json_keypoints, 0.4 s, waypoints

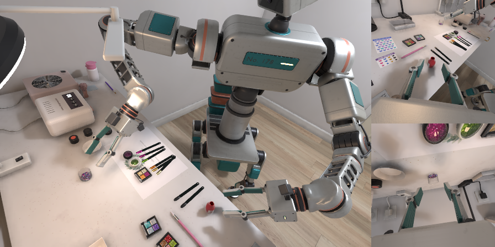R 521 -606 73, 62 -48 -62, 61 79 0, 67. L 635 -142 67, -8 -86 -50, -100 9 0, 56. Camera 923 -325 633, -75 3 -66, -7 99 11
{"right": {"points": [446.4, -548.8, 146.6, 494.8, -640.9, 72.7, 547.9, -572.1, 72.9]}, "left": {"points": [643.9, -38.0, 126.9, 596.6, -138.1, 66.8, 672.8, -144.9, 66.8]}}

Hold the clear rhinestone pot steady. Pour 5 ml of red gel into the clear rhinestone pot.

{"right": {"points": [464.0, -561.2, 122.4, 512.5, -653.3, 48.5, 565.5, -584.4, 48.6]}, "left": {"points": [643.5, -60.0, 104.6, 596.2, -160.1, 44.5, 672.4, -166.8, 44.5]}}
